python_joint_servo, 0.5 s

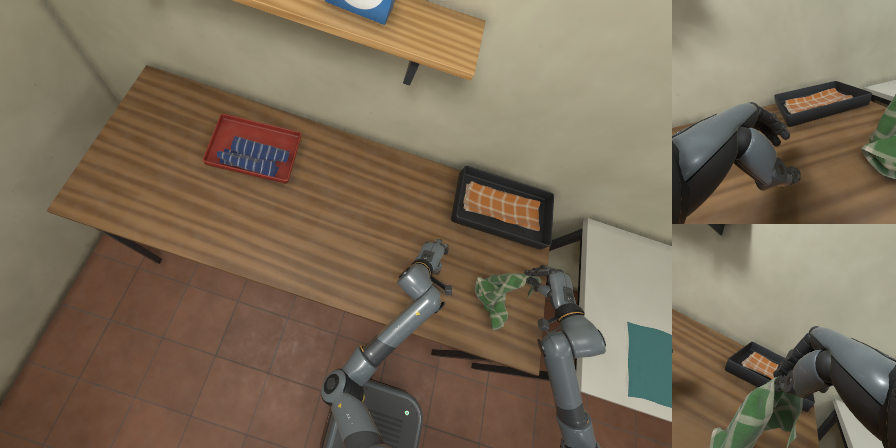R joints 29 28 -25 110 12 -62 45, 671 -106 238, 41 27 -87, 90 2 43, 0, tips 16 36 125, 24 49 124, 6 48 125, -14 42 56. L joints 21 25 -18 101 32 -56 39, 666 127 125, 17 -51 -85, -98 -3 -18, 45, tips 17 -16 124, 26 -78 125, 6 -78 125, -13 -41 67. Torso joints 705. Base. Camera 290 490 1146, 35 0 -94, 30 -95 11
right.servo_j([0.501, 0.484, -0.431, 1.925, 0.207, -1.089, 0.786])
right.gripper.move(0.000)
right.move_thumb(0.016, 0.036, 0.125)
right.move_index(0.024, 0.049, 0.124)
right.move_middle(0.006, 0.048, 0.125)
right.move_ring(-0.014, 0.042, 0.056)
left.servo_j([0.374, 0.443, -0.320, 1.763, 0.552, -0.969, 0.683])
left.gripper.move(0.045)
left.move_thumb(0.017, -0.016, 0.124)
left.move_index(0.026, -0.078, 0.125)
left.move_middle(0.006, -0.078, 0.125)
left.move_ring(-0.013, -0.041, 0.067)
torso.move(0.705)
base.move(0.000, 0.000, 0.000)

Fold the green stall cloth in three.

right.servo_j([0.501, 0.483, -0.431, 1.924, 0.207, -1.089, 0.786])
right.move_thumb(0.018, 0.052, 0.120)
right.move_index(0.023, 0.043, 0.122)
right.move_middle(0.006, 0.043, 0.123)
right.move_ring(-0.013, 0.042, 0.056)
left.gripper.move(0.046)
left.move_thumb(0.017, -0.015, 0.124)
left.move_index(0.027, -0.078, 0.125)
left.move_middle(0.006, -0.078, 0.124)
